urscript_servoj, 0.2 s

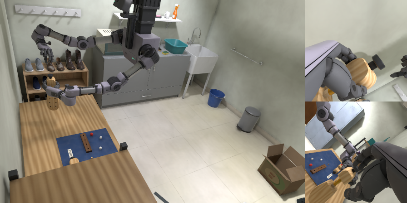R joints 73 11 41 74 -111 -86, 664 -180 472, 11 48 -87, -23 86 45, 54, tips 15 12 125, 24 81 126, 5 81 126, -11 40 66, -27 38 60. L joints 48 -4 46 88 -63 5, 691 -28 377, -21 -97 6, -98 22 0, 50, tips 14 -15 124, 24 -81 126, 5 -80 125, -12 -43 56, -28 -40 51. Torso joints 626. Base. Camera 996 1386 1200, -57 -62 -54, -80 58 18
servoj([1.2655, 0.1908, 0.7168, 1.2929, -1.9296, -1.4956]) # right
rq_move(112) # right
set_thumb([0.015, 0.012, 0.125]) # right
set_index([0.024, 0.081, 0.126]) # right
set_middle([0.005, 0.081, 0.126]) # right
set_ring([-0.011, 0.040, 0.066]) # right
set_little([-0.027, 0.038, 0.060]) # right
servoj([0.8443, -0.0652, 0.7944, 1.5434, -1.0937, 0.0922]) # left
rq_move(122) # left
set_thumb([0.014, -0.015, 0.124]) # left
set_index([0.024, -0.081, 0.126]) # left
set_middle([0.005, -0.080, 0.125]) # left
set_ring([-0.012, -0.043, 0.056]) # left
set_little([-0.028, -0.040, 0.051]) # left
set_torso([0.626])
set_base([0.000, 0.000, 0.0000])

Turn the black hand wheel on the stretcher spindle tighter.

servoj([1.2692, 0.1908, 0.7100, 1.2907, -1.9294, -1.4994]) # right
servoj([0.8474, -0.0660, 0.7911, 1.5443, -1.0930, 0.0911]) # left
rq_move(162) # left
set_thumb([0.019, -0.050, 0.114]) # left
set_index([0.023, -0.064, 0.123]) # left
set_middle([0.004, -0.062, 0.120]) # left
set_base([-0.001, -0.001, -0.0010])
